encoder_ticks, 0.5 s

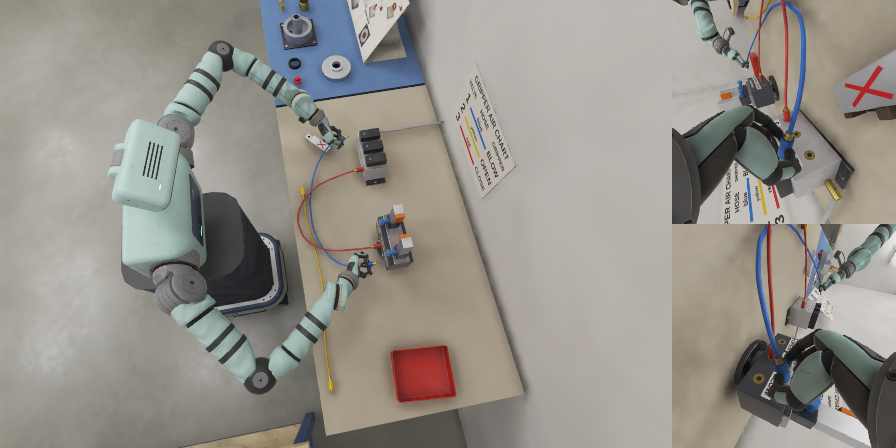R joints 48 66 -44 103 85 -32 -61, 600 -215 91, 81 0 -59, 0 100 0, 5, tips 14 26 90, 16 50 92, 6 38 56. L joints 77 80 -88 100 -39 9 58, 599 261 90, 80 0 -61, 0 100 0, 5, tips 15 -26 90, 15 -49 92, 6 -37 53. Torso joints 232. Base. Camera 445 -431 1227, 6 31 -95, 98 -18 0
2597,2799,1552,3214,3011,1684,1356,5,14,26,90,16,50,92,6,38,56,2925,2956,1052,3188,1605,2146,2705,5,15,-26,90,15,-49,92,6,-37,53,232,0,0,2048

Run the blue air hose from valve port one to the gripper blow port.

2644,2780,1523,3156,3134,1614,1326,0,14,29,89,16,46,90,6,37,55,2948,2924,1041,3129,1558,2245,2750,0,16,-31,88,17,-43,88,6,-37,53,231,0,0,2048
